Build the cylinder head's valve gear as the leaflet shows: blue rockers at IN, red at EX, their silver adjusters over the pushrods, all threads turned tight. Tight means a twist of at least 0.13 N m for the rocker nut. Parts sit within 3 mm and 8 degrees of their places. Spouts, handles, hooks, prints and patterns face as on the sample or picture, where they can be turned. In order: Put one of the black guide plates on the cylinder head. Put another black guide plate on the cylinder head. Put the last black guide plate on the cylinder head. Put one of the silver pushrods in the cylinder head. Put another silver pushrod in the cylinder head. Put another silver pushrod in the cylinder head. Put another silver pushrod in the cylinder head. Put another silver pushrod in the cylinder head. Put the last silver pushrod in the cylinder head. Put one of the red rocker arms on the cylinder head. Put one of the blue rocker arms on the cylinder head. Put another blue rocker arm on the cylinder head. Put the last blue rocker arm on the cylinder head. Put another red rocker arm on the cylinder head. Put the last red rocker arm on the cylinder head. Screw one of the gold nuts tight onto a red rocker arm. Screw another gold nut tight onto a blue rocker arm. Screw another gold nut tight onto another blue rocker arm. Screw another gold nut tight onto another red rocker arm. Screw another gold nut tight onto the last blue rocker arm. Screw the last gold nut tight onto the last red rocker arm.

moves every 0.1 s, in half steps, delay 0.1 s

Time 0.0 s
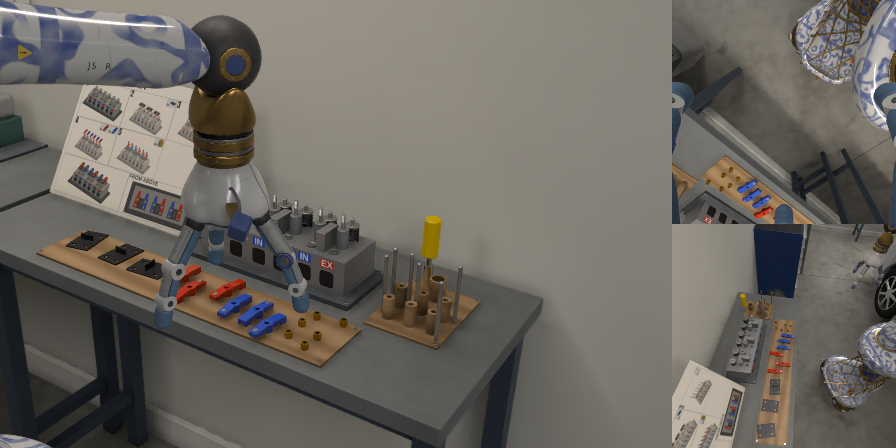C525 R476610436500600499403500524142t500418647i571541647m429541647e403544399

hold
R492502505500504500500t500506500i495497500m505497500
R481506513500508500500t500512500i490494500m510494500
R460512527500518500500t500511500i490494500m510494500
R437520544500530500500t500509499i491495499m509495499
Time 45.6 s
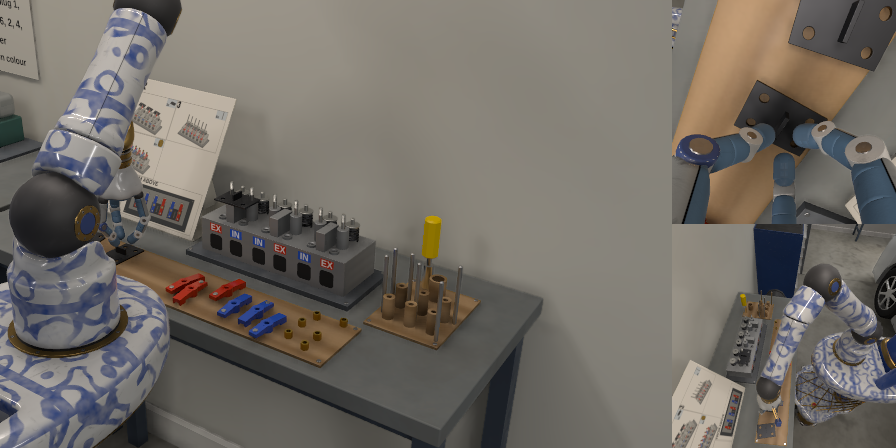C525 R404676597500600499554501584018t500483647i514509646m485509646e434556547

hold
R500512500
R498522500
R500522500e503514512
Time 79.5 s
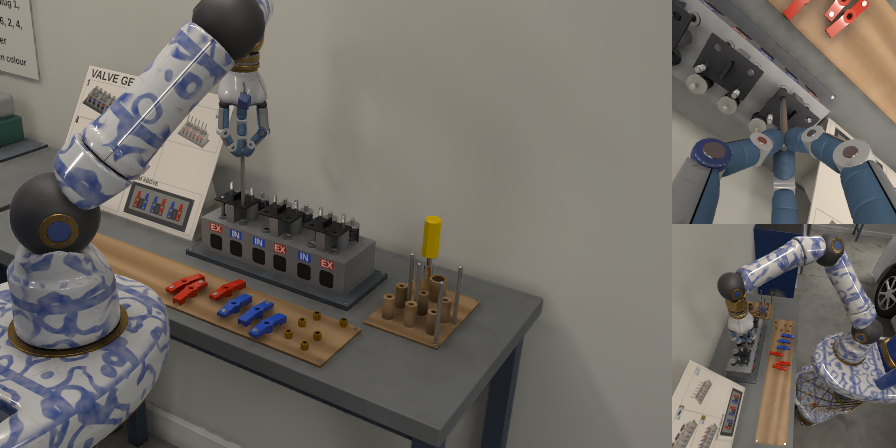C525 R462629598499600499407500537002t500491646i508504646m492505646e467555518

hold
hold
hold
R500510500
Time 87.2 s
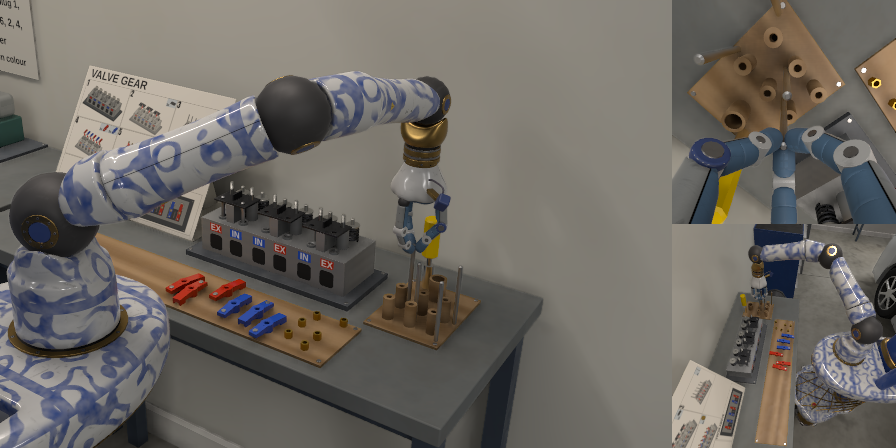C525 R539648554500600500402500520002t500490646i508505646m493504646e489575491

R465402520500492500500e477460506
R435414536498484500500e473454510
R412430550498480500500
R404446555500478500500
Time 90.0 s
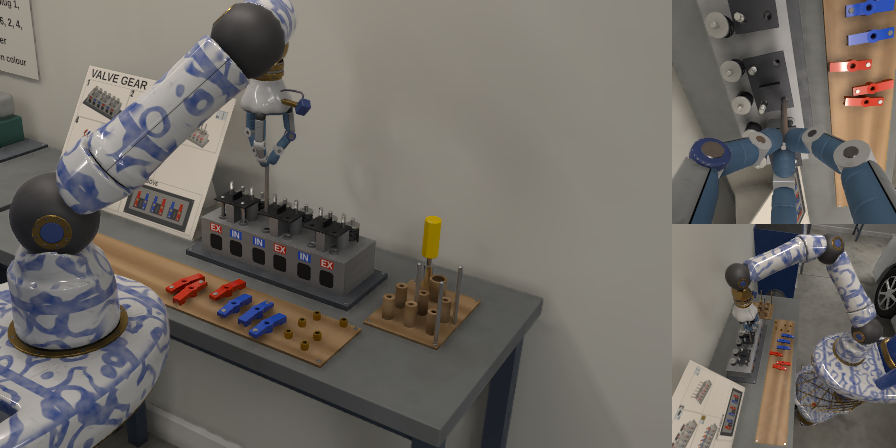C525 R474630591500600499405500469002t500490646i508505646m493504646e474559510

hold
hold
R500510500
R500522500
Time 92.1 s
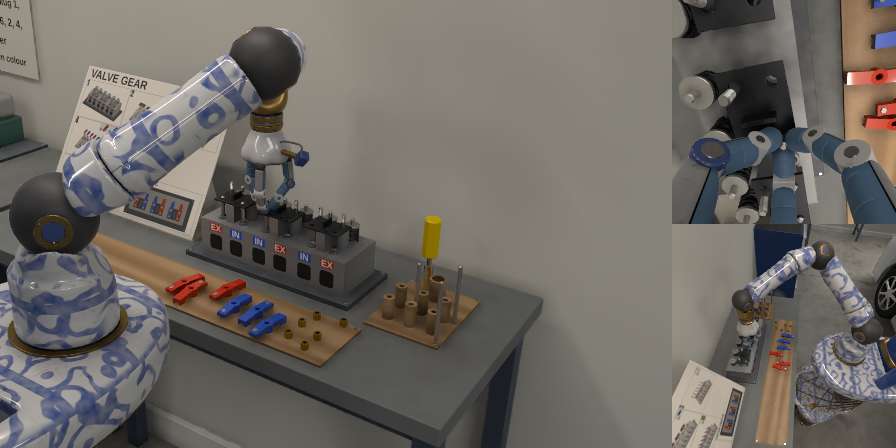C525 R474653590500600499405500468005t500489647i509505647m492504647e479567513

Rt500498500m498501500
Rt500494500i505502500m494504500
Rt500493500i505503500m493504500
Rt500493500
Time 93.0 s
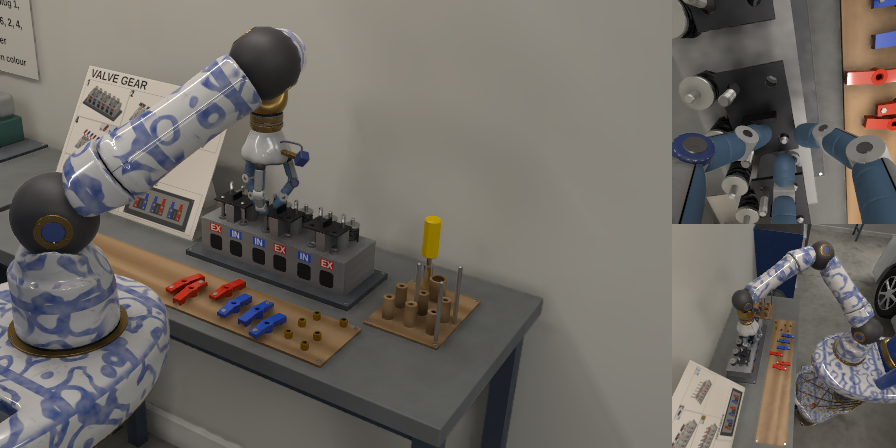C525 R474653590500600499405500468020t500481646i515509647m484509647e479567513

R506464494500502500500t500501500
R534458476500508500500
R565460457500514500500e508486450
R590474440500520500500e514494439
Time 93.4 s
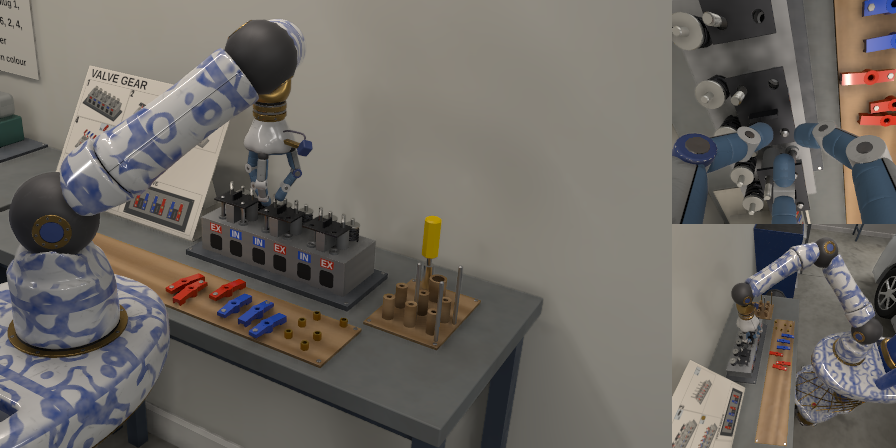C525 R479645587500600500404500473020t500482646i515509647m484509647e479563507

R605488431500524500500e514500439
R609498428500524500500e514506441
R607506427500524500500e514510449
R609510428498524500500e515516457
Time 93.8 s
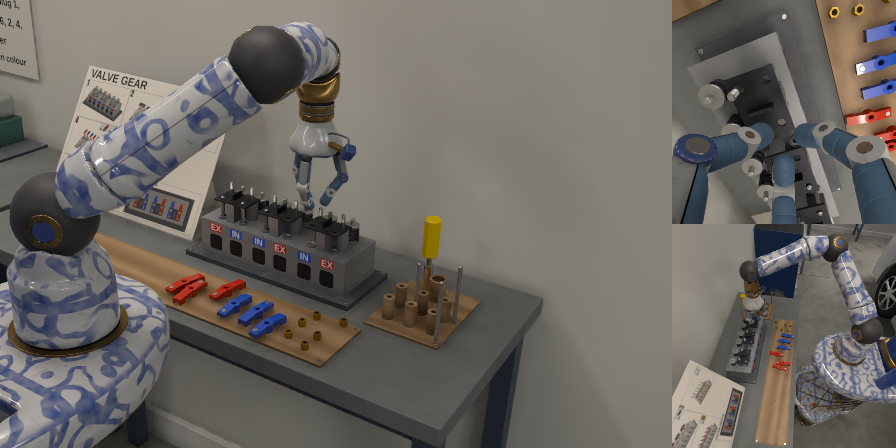C525 R502643572499600500401499490020t500482646i515509647m484509647e482564493

R609514428498524500500e517522463
R607518427500524498500e516524467
R603518431500524498500e516528475
R593520438498520498500e517530485
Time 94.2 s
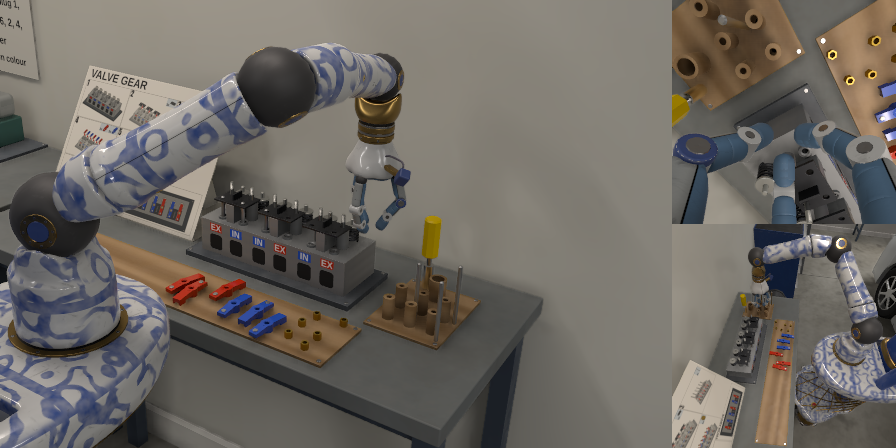C525 R526647555499600500400499509020t500482646i515509647m484509647e486570486

R576522451498516498500
R548518469500510498500
R527514484500506498500
R513506493
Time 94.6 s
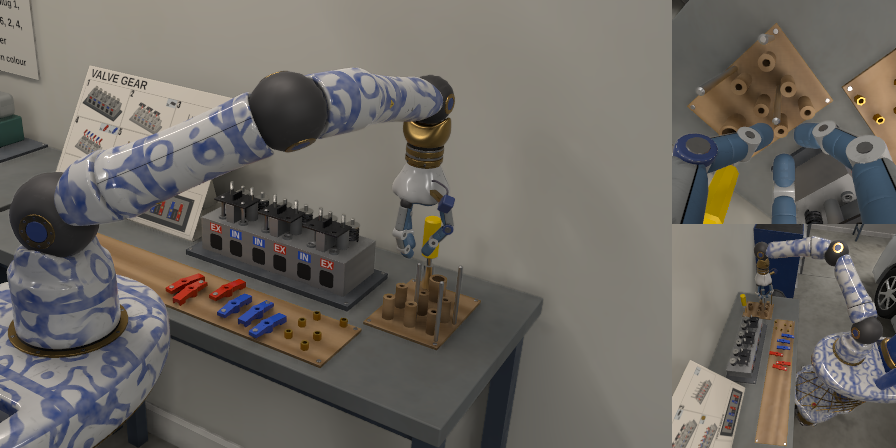C525 R540651545499600500402499519020t500482646i515509647m484509647e489575485

R502502498
hold
hold
R500512502
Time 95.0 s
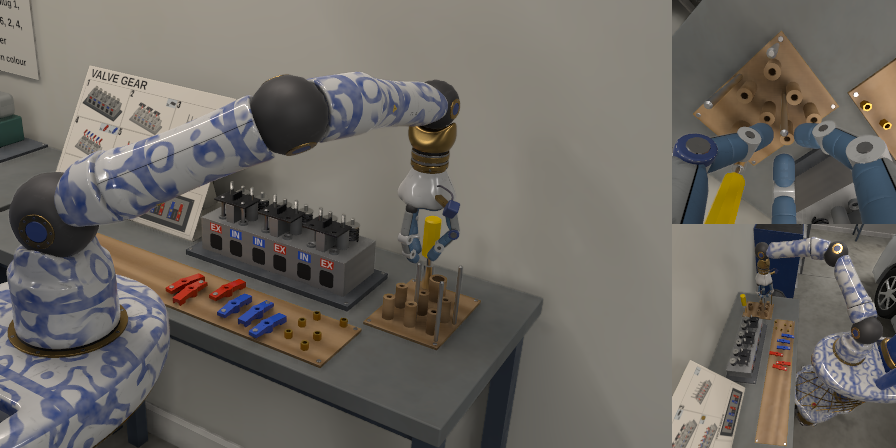C525 R541652545500600500402500520020t500482646i515509647m484509647e489575485

R500522502
R500524500
R498518500
R498510500
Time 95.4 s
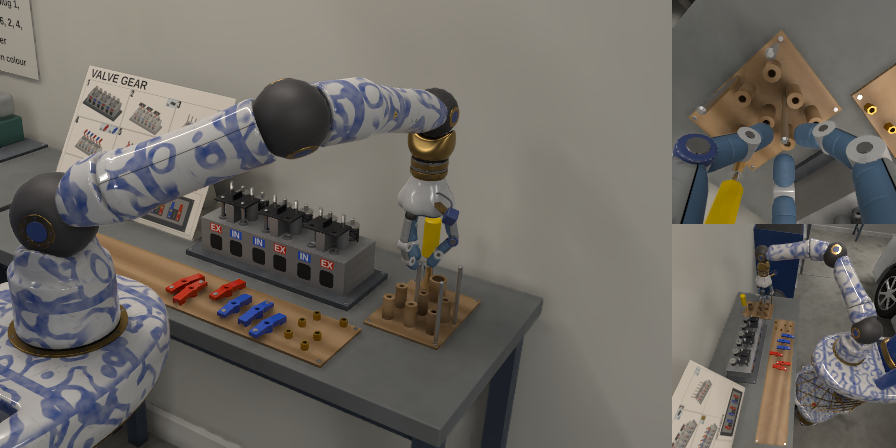C525 R541656545500600500402500520020t500482646i515509647m484509647e490577485

hold
hold
hold
Rt500505500i496497500m504497500
hold
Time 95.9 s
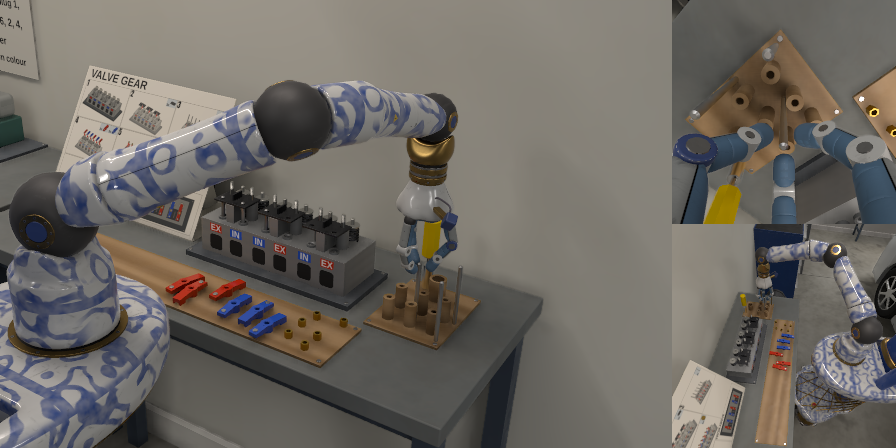C525 R541657545500600500402500520018t500483646i515509647m485509647e490577485

Rt500505500i495497500m505497500
Rt500505500i495497500m505498500
Rt500505500i495497500m505498500
Rt500505500i495497500m505497500
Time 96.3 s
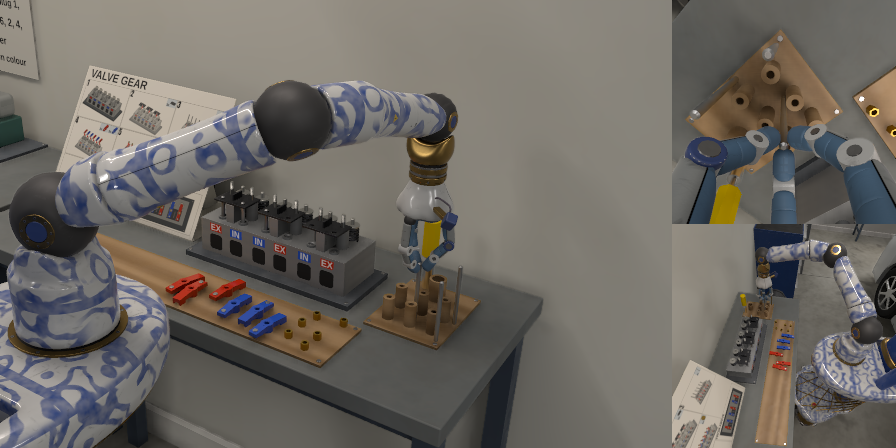C525 R541657545500600500402500520006t500489647i509505647m490506647e490577485

Rt500500499i499499500m503498500
Rt500504498i494496496m506496496
Rt500508495i488494492m511494492
Rt500510495i487493492m512494492
R500490500t500508496i490495494m509495494
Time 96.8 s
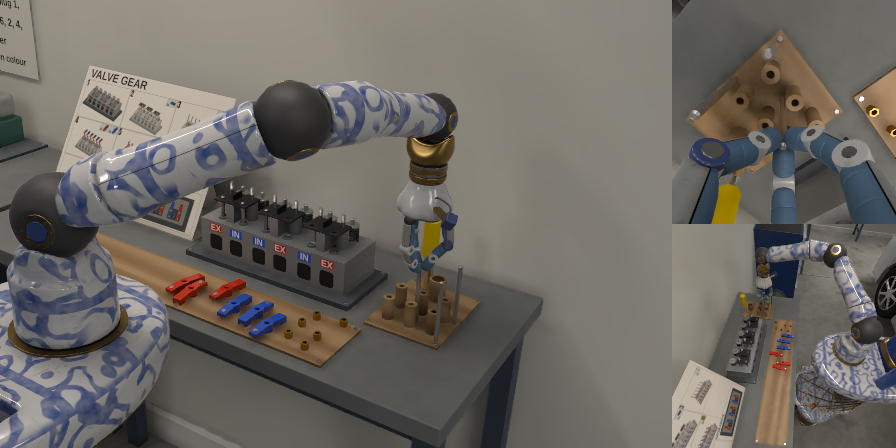C525 R541657545500600500402500520002t500490646i508504647m492504646e490577485

R500472500
R500452500m509495495
R500436500
R489436507500502500500e488478503
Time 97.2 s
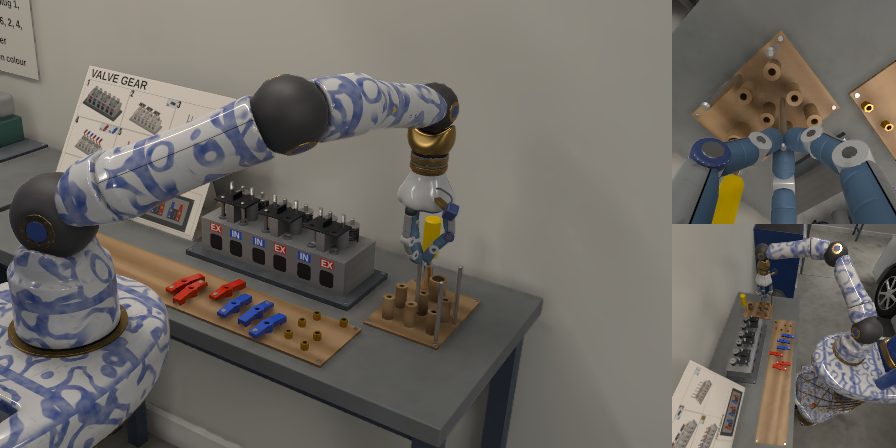C525 R541649545500600500402500520002t500490646i508504647m492504646e488573485

R475446518500506500500
R450454533500508502500
R424450551500512502500
R407446564500516500500
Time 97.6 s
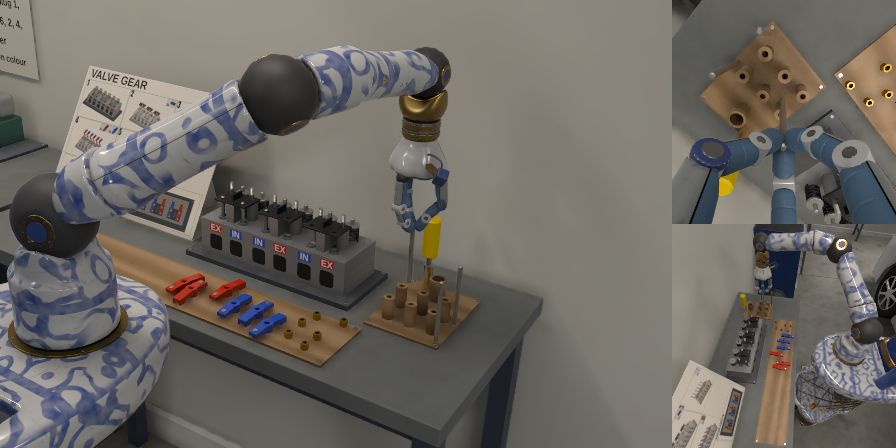C525 R533637551500600500403500525002t500490646i508504647m492505646e483565487

R403448565500518500500t500509496i489493493m511494493e468456526
R401450567500518502500t500510495i487492492m513493492e470462530
R403454567500518502500i487492491e467466536
R401458569500516502500e467470540
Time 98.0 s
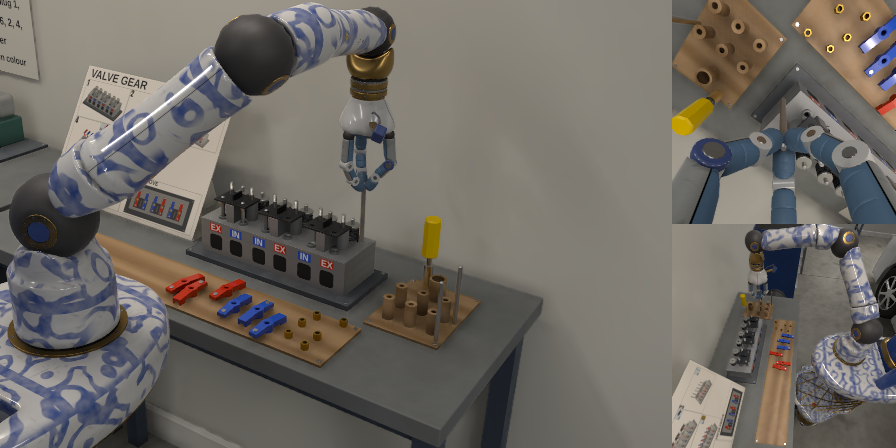C525 R512626565500600500407500538002t500491646i508504647m492505646e475555494

R399464569500516502500e467474542
R405476563500516502500e471480542
R418492554500516502500e477488538
R443508538500510500500e486496527
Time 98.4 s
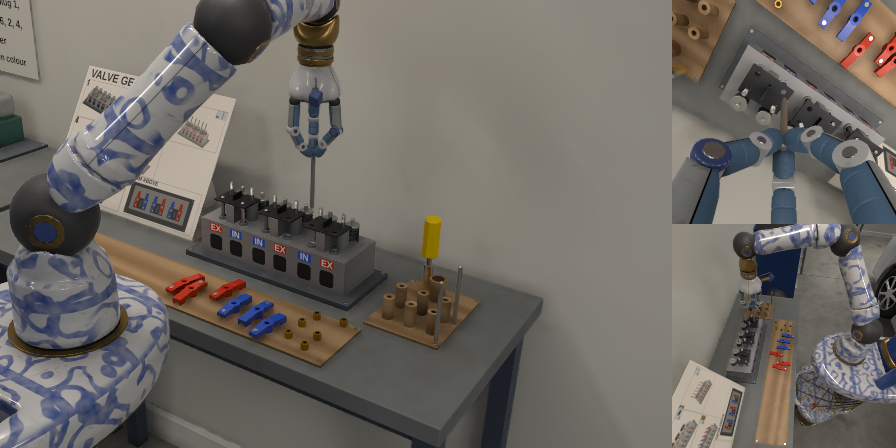C525 R490619580500600499413501549002t500491646i508504646m492504646e468551503

R471518520502504500500
R489516507502502502500
R496508502
hold
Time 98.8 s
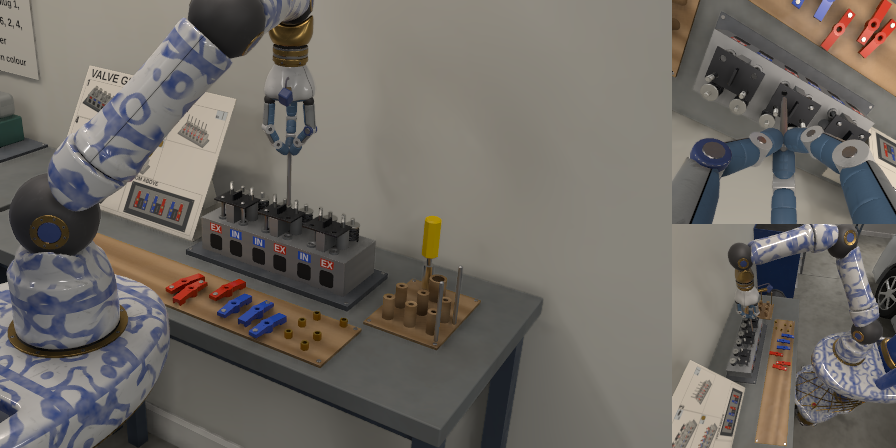C525 R484622584500600499415500553002t500491646i508504646m492504646e468551505

hold
hold
R502510500
R500520500498500500500
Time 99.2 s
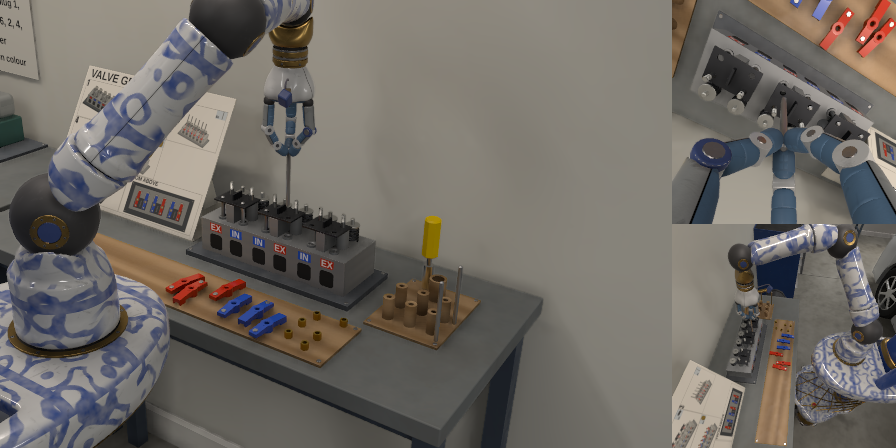C525 R484623584500600500415500553002t500491646i508504646m492504646e468551505

R500522500
R500520500
R500516500
R500514500
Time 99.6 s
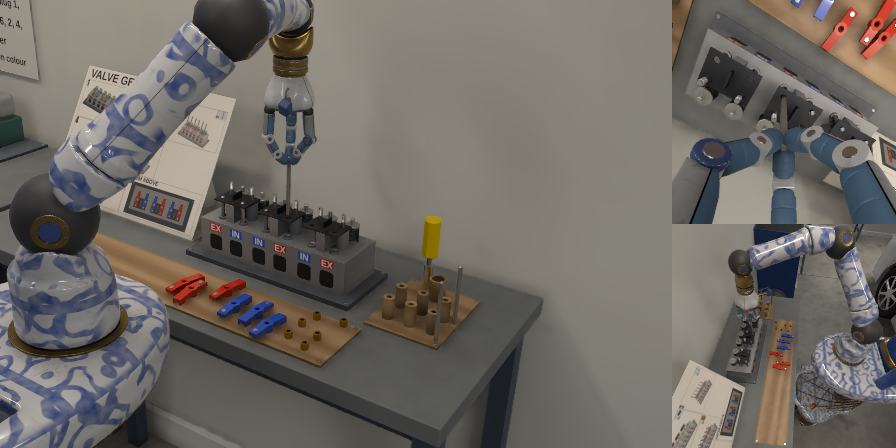C525 R484628584500600499415500553002t500491646i508504646m492504646e469553506

R500512500
R500510500
hold
hold
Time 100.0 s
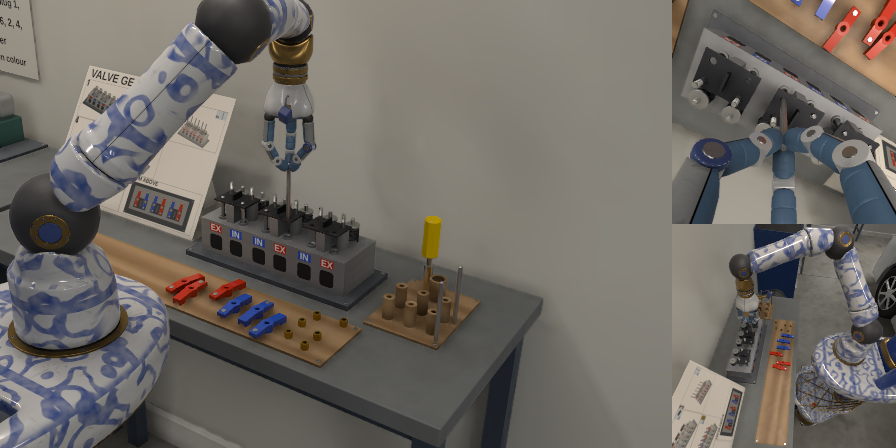C525 R484630584500600499415500552002t500491646i508504646m492504646e470553507

hold
R500510500
R500524500
R500532500
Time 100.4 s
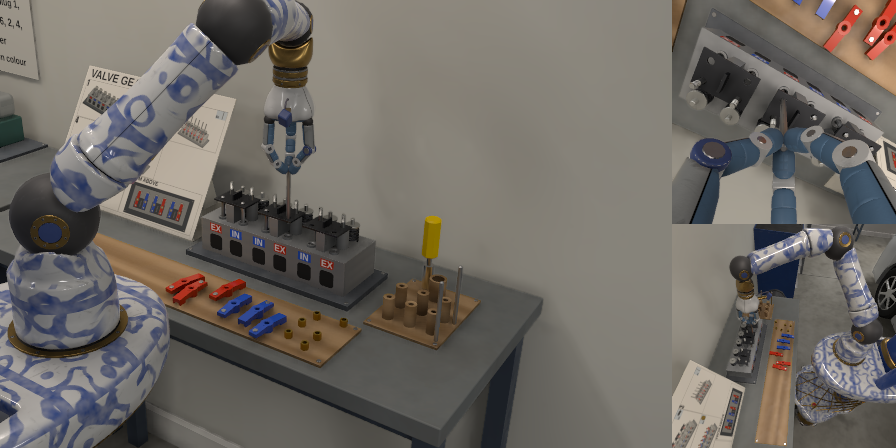C525 R484633584500600499415500552002t500491646i508504646m492504646e470554507

R500536500
R500544500
R500552498e516518505
R500550500e518520505
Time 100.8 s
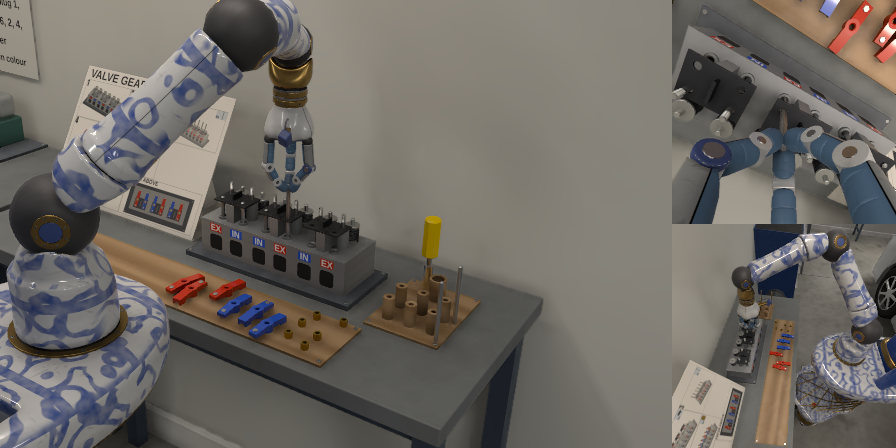C525 R484643584499600499415500552002t500491646i508504646m492504646e473557508

R498548500
R500540500
R500530498
R500518500
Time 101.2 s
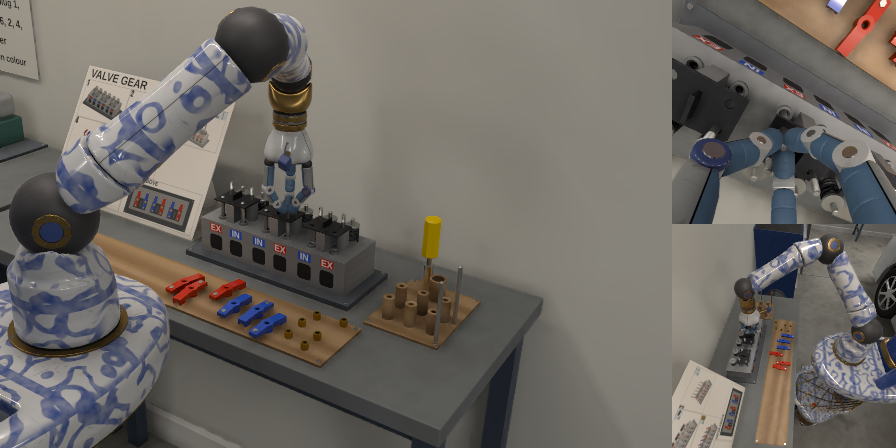C525 R484652584499600499415500552002t500491646i508504646m492504646e476560510

R500508500t500511494i488492492
R500502500
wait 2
Rt500505497i493496496m507496496
Rt500499500i499500500m500499500
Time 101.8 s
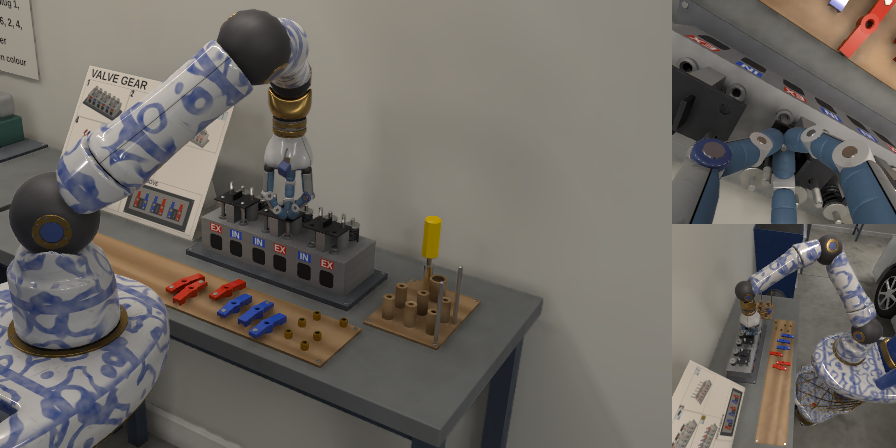C525 R484653584499600499415500552002t500491646i508504646m492505646e476561510

Ri501500500m499500500
Rt500499500i501501500m499501500
Rt500499500i502501500m498502500
Rt500498500i502501500m498502500
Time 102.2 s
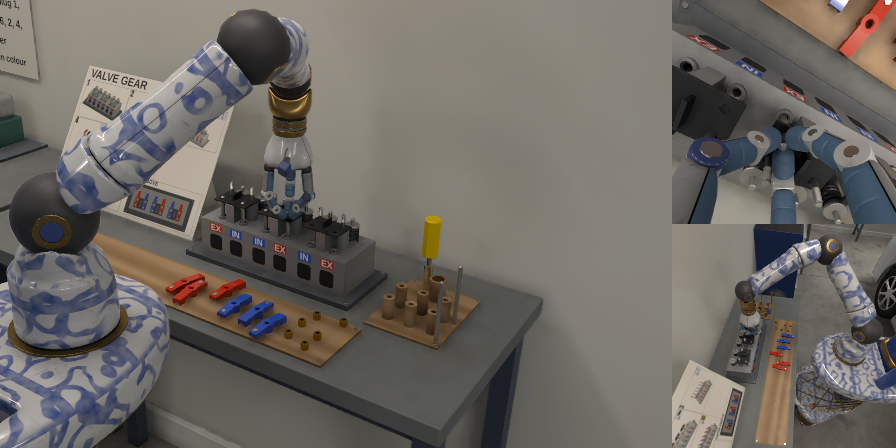C525 R484653584499600499415500552006t500489647i509505647m490505647e476561510

Rt500494500i507504500m494504500
Rm495503500
Ri504503500
hold
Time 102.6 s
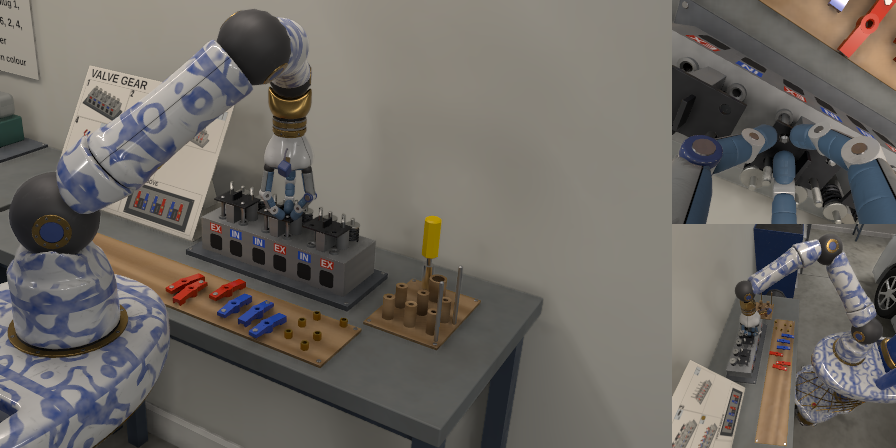C525 R484653584499600499415500552018t500483647i515508647m485508647e476561510

hold
R500498500
R500490500
R500476500
R515464491
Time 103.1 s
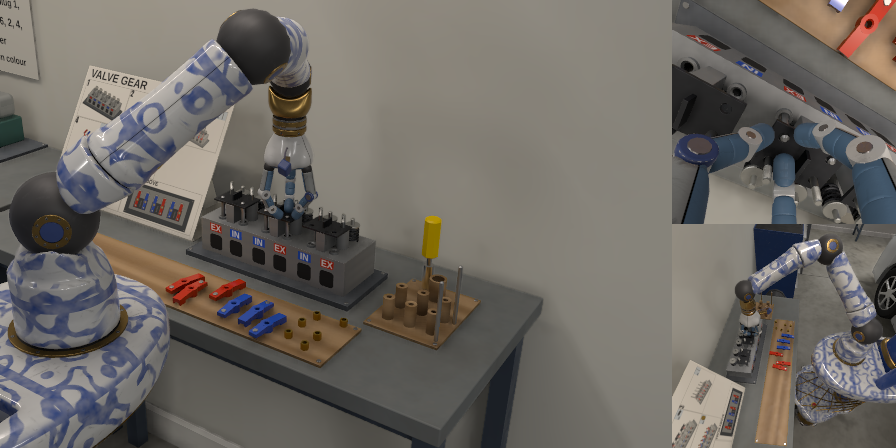C525 R484651584499600499415500552019t500482647i515509647m485509647e475559509

R540458477500498500500
R567466463500494500500
R590480452500494500500e521512459
R602490445500494500500e527522460
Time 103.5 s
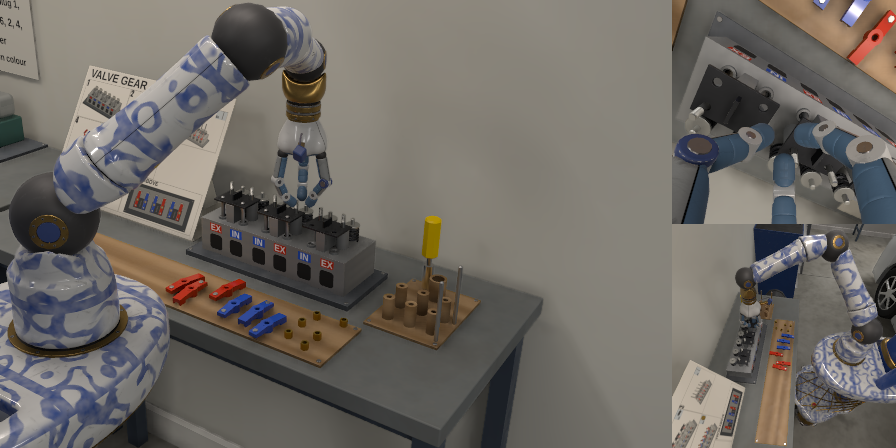C525 R495644578500600499413500550019t500483647i515509647m485509647e477559502

R606498441500494500500e527524464
R604504443500492498500e526526470
R604508443500492498500e526532476
R604510443500494498500e525536482
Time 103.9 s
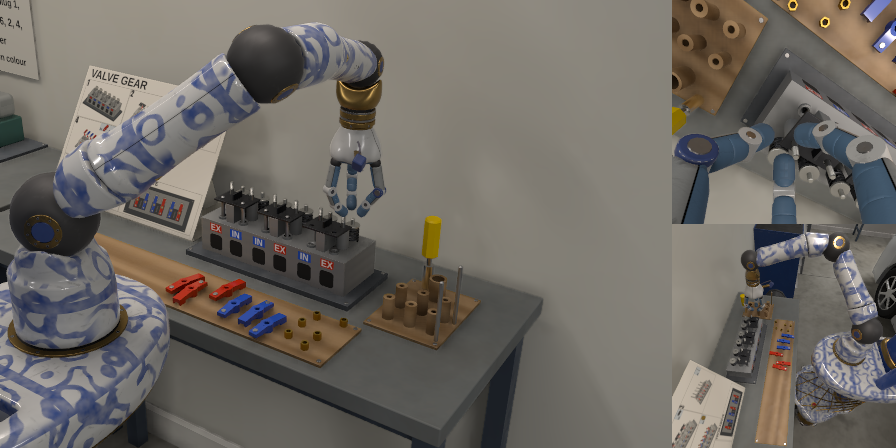C525 R518643565499600500411500545019t500482647i515509647m485509647e483565494

R606512443500494498500e527540488
R604516443500492498500e528546494
R602518445500492498500
R594518451500494498500
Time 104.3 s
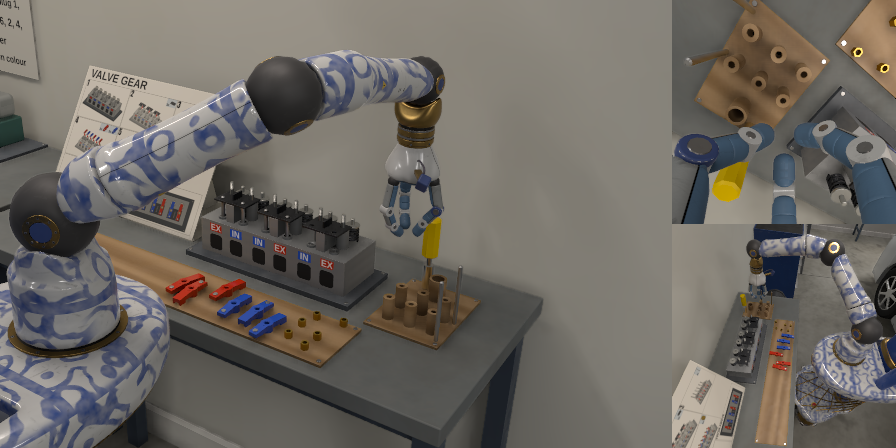C525 R541647552499600500408499540019t500482647i515509647m485509647e489576493

R577520459498496498500
R556518470498496498500
R533514484
R517510493
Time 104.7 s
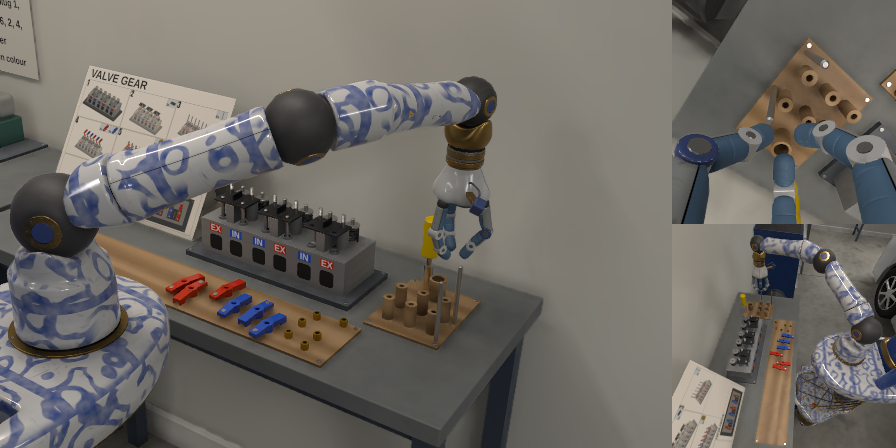C525 R557651544499600500407499537019t500482647i515509647m485509647e492584496

R506504498
hold
hold
hold
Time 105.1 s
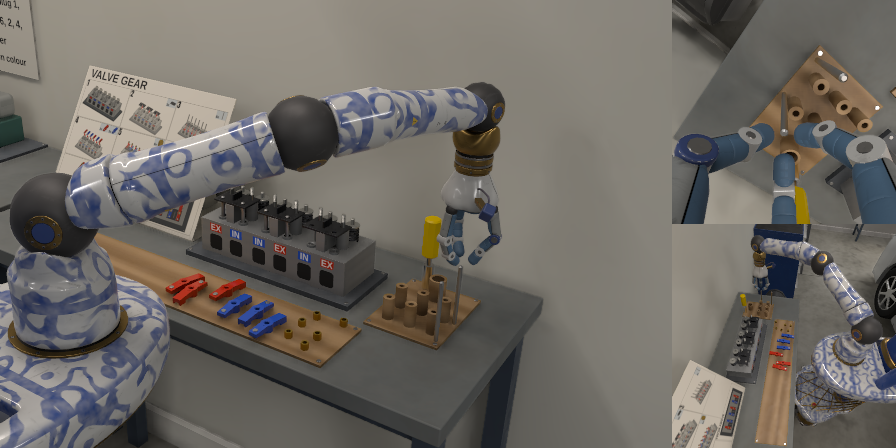C525 R558652543500600499407500537019t500482647i515509647m485509647e492585496

hold
hold
R500498502
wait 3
R500512500
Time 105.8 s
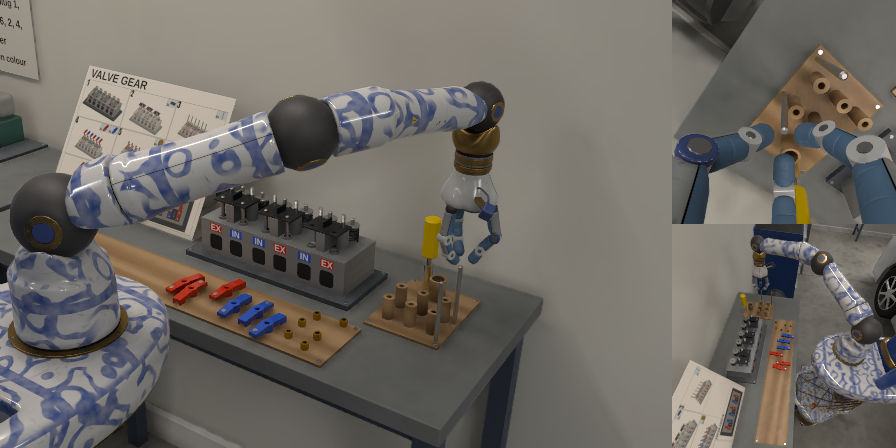C525 R558651544500600499407500537019t500482647i515509647m485509647e492585497

R498524498
R500526498
R500520500
hold
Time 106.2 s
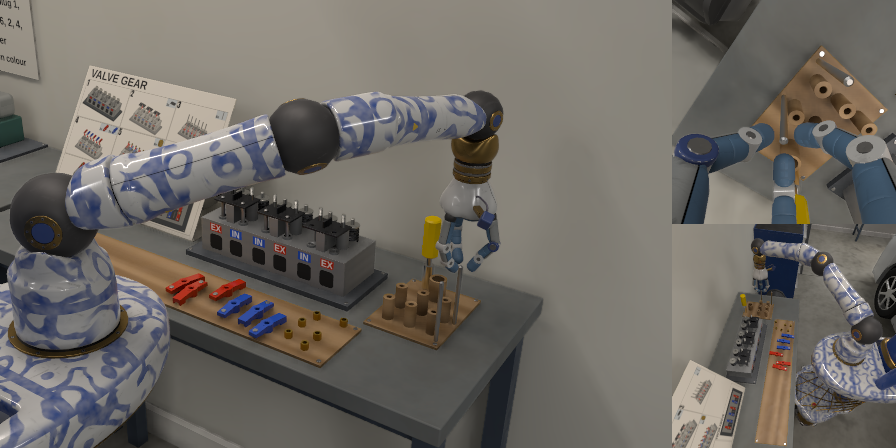C525 R558656543500600499407500537019t500482647i515509647m485509647e493586496

R500502500
hold
hold
Rt500505500i495497500m504497500
hold
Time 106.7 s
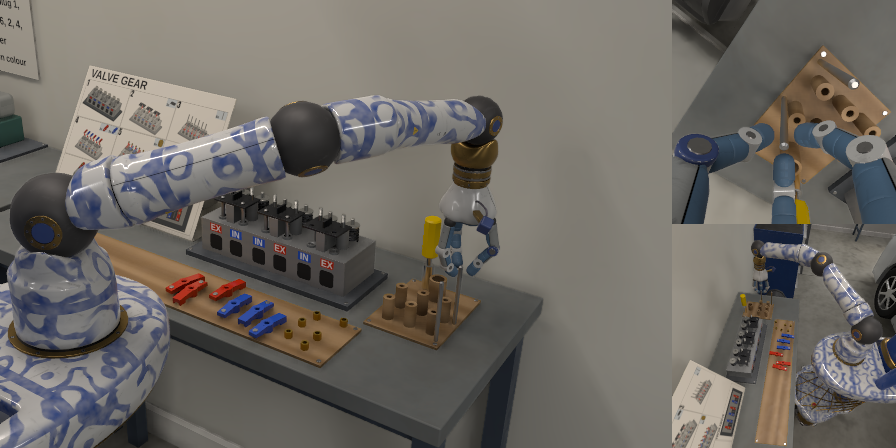C525 R558657543500600499407500537018t500483647i515509647m485509647e493586496

Rt500505500m505497500
Rt500505500i495497500m505498500
Rt500505500i495497500m505498500
Rt500505500i495497500m505497500
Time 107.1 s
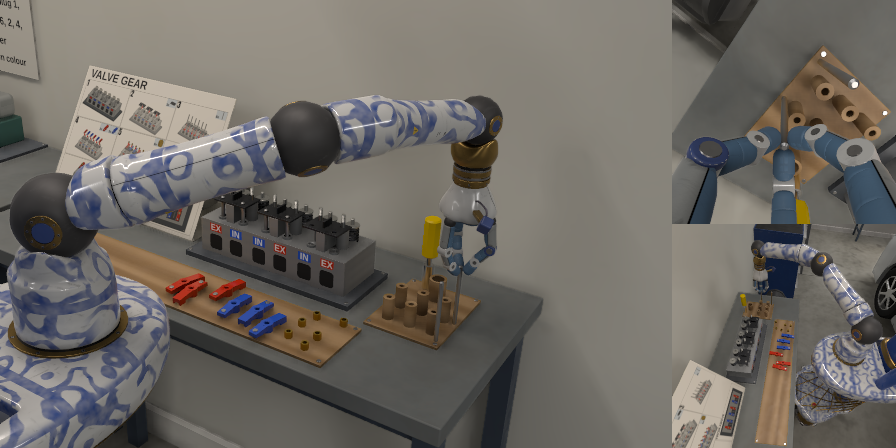C525 R558657543500600499407500537005t500490647i509506647m490506647e493586496

Rt500501500i498499499m502499499
Rt500505497i493496495m507496495
Rt500509495i488493492m512493492
Rt500511493i485491490m514492491
